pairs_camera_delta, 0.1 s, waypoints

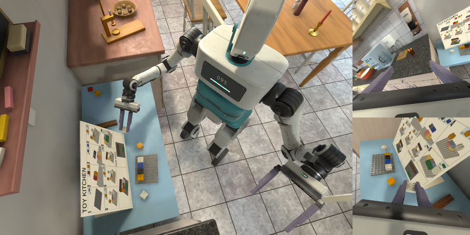R -294 64 1050, -21 93 32, -96 -25 9, 30. L 309 300 611, -73 68 4, -44 -52 73, 128. Base. Camera 1078, 3 -45 -89

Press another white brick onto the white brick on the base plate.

R: position x=+16 y=+24 z=-10 rotation rx=-0.2 ry=+0.8 rz=+1.3 grip=-30 | L: position x=+0 y=+0 z=+0 | base forward=+0 left=+0 turn_left=+0.0
